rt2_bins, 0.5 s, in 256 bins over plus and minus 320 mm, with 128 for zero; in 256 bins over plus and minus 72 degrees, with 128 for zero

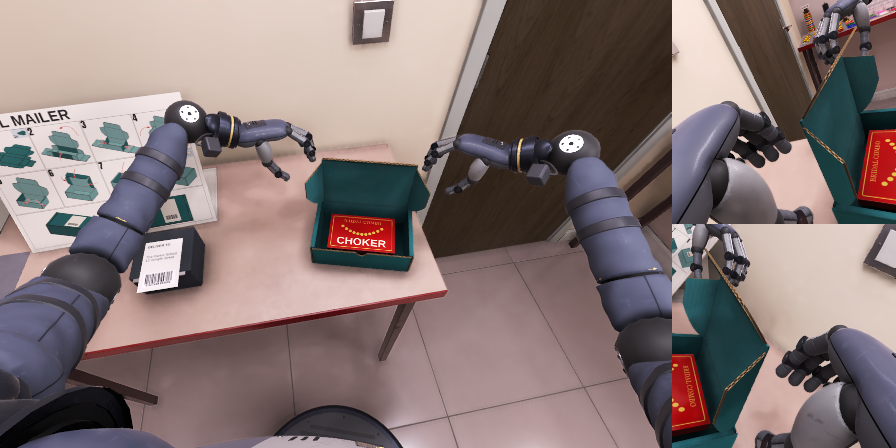R 618 -132 172, -3 49 -87, 55 73 39, 51, tips 15 13 124, 21 80 126, 4 80 126, -13 81 121, -27 83 109. L 607 167 172, -1 -49 -87, -58 71 -40, 52, tips 15 -13 124, 21 -80 125, 4 -80 125, -12 -81 122, -27 -83 109. Base. Head 9 54. Camera 122 11 661, 58 9 -81, 15 -99 0

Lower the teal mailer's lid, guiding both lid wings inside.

0 126 139 128 128 129 120 117 128 128 128 128 128 128 128 128 128 128 128 128 128 128 128 126 118 128 128 129 137 116 128 128 128 128 128 128 128 128 128 128 128 128 128 128 128 128 128 128 128 128
